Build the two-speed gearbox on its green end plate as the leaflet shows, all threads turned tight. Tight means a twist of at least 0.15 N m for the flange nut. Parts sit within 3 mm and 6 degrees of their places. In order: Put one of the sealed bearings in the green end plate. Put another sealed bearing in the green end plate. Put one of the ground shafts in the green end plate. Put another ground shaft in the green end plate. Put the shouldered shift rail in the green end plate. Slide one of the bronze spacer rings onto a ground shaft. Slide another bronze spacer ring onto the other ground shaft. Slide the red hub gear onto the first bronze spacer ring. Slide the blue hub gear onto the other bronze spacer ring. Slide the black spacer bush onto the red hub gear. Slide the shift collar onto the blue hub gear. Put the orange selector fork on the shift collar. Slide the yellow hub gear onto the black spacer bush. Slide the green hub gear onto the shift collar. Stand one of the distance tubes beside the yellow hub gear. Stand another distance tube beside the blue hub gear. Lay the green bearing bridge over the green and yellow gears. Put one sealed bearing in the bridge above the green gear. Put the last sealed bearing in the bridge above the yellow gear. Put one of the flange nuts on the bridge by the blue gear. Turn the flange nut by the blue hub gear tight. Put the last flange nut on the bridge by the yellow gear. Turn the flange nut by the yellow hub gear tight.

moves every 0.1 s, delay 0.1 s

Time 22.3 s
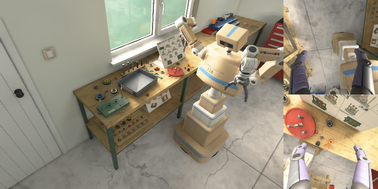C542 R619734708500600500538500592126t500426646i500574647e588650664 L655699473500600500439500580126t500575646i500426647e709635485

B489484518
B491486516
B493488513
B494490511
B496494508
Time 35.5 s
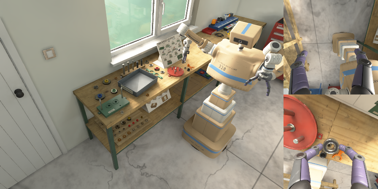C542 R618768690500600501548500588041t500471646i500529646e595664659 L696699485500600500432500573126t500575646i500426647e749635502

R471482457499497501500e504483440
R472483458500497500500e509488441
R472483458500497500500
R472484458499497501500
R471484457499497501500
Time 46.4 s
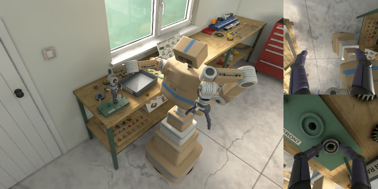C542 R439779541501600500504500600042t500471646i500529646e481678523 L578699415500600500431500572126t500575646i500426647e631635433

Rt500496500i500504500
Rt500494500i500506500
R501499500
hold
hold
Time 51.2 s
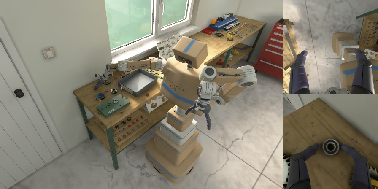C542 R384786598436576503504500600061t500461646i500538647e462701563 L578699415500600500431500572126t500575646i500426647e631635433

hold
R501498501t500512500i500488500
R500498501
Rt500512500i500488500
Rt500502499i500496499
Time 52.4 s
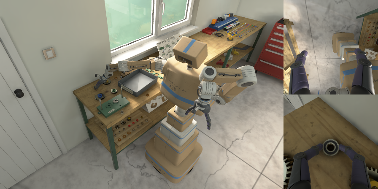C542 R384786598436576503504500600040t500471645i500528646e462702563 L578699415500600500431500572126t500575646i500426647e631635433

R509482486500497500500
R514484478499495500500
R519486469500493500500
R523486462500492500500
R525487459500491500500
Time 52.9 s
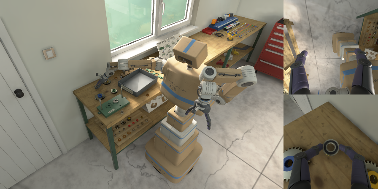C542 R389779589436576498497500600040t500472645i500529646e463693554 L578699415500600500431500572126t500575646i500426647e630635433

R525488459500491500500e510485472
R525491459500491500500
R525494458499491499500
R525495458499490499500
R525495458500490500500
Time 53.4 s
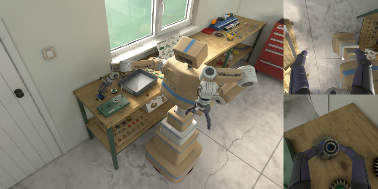C542 R402774566437576487481500598040t500472645i500529646e470686538 L578699415500600500431500572126t500575646i500426647e631635433

R525495458500491500500e517493474
R525496458500491500500e518492476
R526496458500491500500e519492477
R525495459500491499500e521495476
R521496465500492499500e519497480
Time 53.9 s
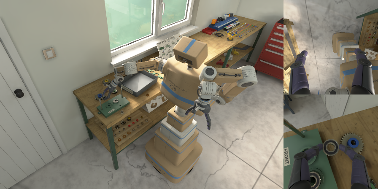C542 R416773542440576477464500593040t500472645i500529646e480682524 L578699415500600500431500572126t500575646i500426647e631635433

R517496473499494500500e515496486
R512497482499496500500
R508498489500497500500
R505498494500498500500
R503498497
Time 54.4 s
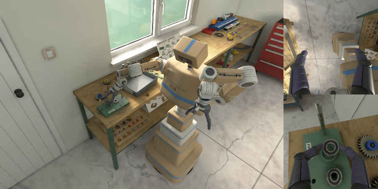C542 R424772529443576471454500589040t500472645i500529646e488680516 L578699415500600500431500572126t500575646i500426647e631635433

hold
hold
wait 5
R500498501
hold
hold
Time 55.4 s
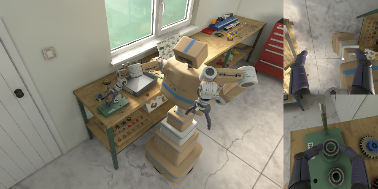C542 R424772528443576470454500589040t500472645i500529646e488680515 L578699415500600500431500572126t500575646i500426647e631635433

hold
R504503503
R506507504
R506510504
R506511503
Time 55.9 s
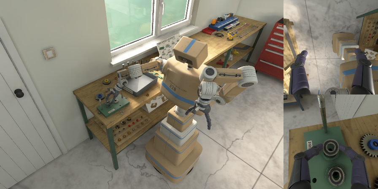C542 R425774528443576470454500589040t500472645i500529646e487682515 L578699415500600500431500572126t500575646i500426647e631635433

R504509503
R502505502
R501503501
R501502500
hold
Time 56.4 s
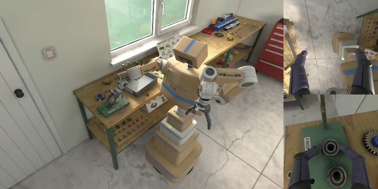C542 R426779529443576470454500589040t500472645i500529646e486686515 L578699415500600500431500572126t500575646i500426647e631635433

hold
hold
R501499501t500511498i500484496
Rt500504499i500494499
Rt500499500i500501500
R501499501500500499500t500497500i500503500
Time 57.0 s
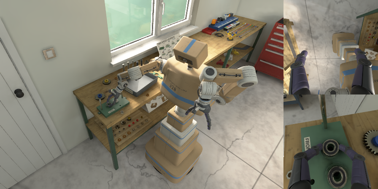C542 R426779529443576470454500589042t500471646i500529646e486686515 L578699415500600500431500572126t500575646i500426647e631635433

Rt500496500i500506500
Rt500494500i500507500
Ri500506500
Rt500497500i500503500
hold
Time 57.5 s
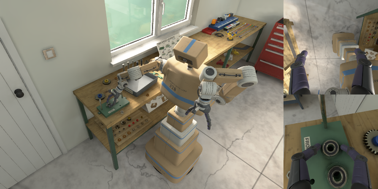C542 R426779529444577470454500589056t500464646i500536646e486686515 L578699415500600500431500572126t500575646i500426647e631635432

hold
R501490501t500506500i500494500
R501482503t500501500i500498500
R502479510500501499500t500506499i500491499
R504481519500502497500t500505500i500495500
R506483531500502494500t500504500e485481523
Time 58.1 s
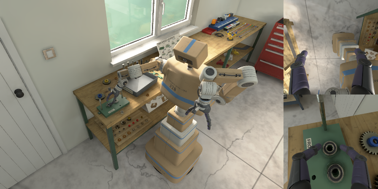C542 R427774531444577471454501589049t500467646i500533646e486682516 L578699415500600500431500572126t500575646i500426647e631635433

R508486541500503492500t500504501i500496501e480479532
R509487546500505492500t500501500i500499500e481481534
R510486549501505491500t500507499i500490498
R511486549501505491500t500501500i500499500
R510485550501505491500t500506499i500492499
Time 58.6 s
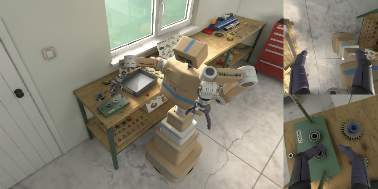C542 R431766552453584475461506592036t500473646i500526646e477671533 L578699415500600500431500572126t500575646i500426647e631635432

R510485550501505491500t500499501i500502501
R510486550502506491500
R510486550502506492500e496489531
R511485549502506492500t500499500e501483536
R511485549502506491500e502485535
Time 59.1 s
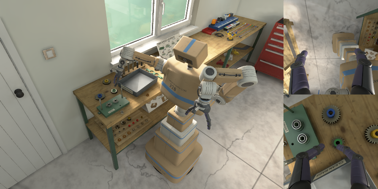C542 R436759580465592481472509596033t500475646i500524646e473665552 L578699415500600500431500572126t500575646i500426647e630635432

R510486549503506492500e501492530
R510486550503506492500
R510486549503506492500
R510485549503506492500
R511485548503506492500
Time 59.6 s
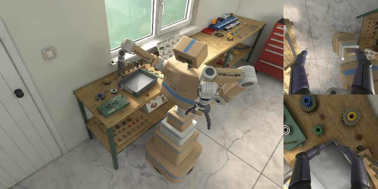C542 R442752607478597488484509598033t500474646i500525646e473660570 L578699415500600500431500572126t500575646i500426647e630635433

R511486548503506493500
R510486549504506493500
R510486548504506493500
R510488545503506493500
R509491540503505494500
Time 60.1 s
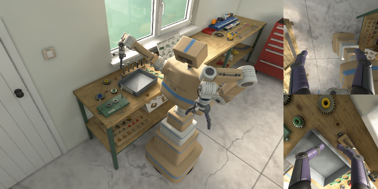C542 R447745634491599495497505600034t500474646i500525646e476661590 L578699415500600500431500572126t500575646i500426647e630635432

R507494532503504496500
R505495522503503497500
R504496514502502498500
R503497508
R502498504
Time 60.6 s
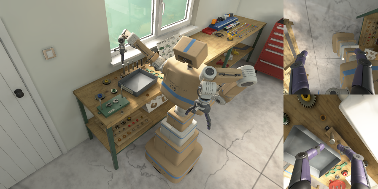C542 R450743649499600499504501600034t500474646i500525646e482664603 L578699415500600500431500572126t500575646i500426647e630635432

R501498502
hold
hold
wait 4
R502498499
hold
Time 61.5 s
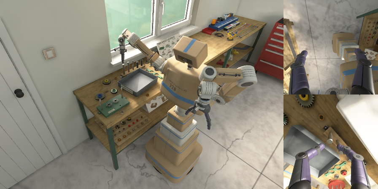C542 R451743651499600500504500600034t500474646i500525646e482664605 L578699415500600500431500572126t500575646i500426647e630635432

hold
hold
R501501499500504500500
R501504499500509499500
R502507499500514499500
R502509499500516500500
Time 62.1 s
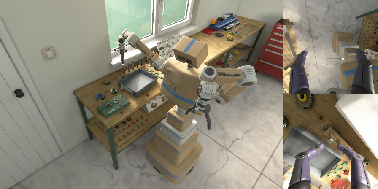C542 R450744650500600500511500599034t500474646i500525646e482664604 L578699415500600500431500572126t500575646i500426647e630635432

R501512498500513500500
R501515499501508500500
R502516499500504500500
R502515500
R502510500
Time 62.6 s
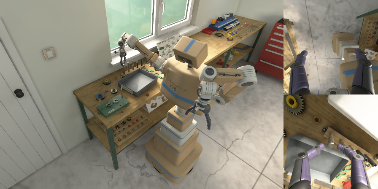C542 R451752650501600500530500595034t500474646i500525646e479667603 L578699415500600500431500572126t500575646i500426647e630635432

R502504500
R501501500
R501499500
hold
hold
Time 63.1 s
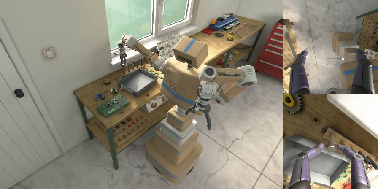C542 R451755650501600500530500595034t500474646i500525646e478669603 L578699415500600500431500572126t500575646i500426647e630635432

hold
Rt500511500i500490500
Rt500504499i500495499
Rt500504500i500497500
Rt500504500i500496500
Rt500504501
Rt500504500
